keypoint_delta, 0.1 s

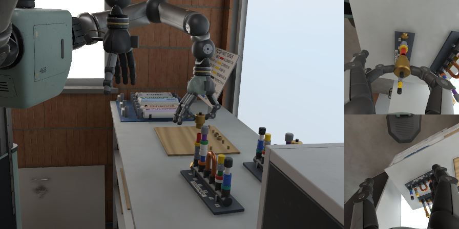R -140 212 1058, 0 100 0, 20 0 98, 126, tips 0 -75 145, 23 74 147, 0 74 147, -23 74 147. L 108 366 1271, 0 99 -15, 95 5 30, 27, tips 0 24 129, 23 -78 145, 0 -20 130, -23 -78 145. Base. Camera 573, 1 27 96, 100 -4 0

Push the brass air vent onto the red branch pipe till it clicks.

R500500500 L500512500487499497515501506t500478487i500500500m500532478r500500500 B500500500
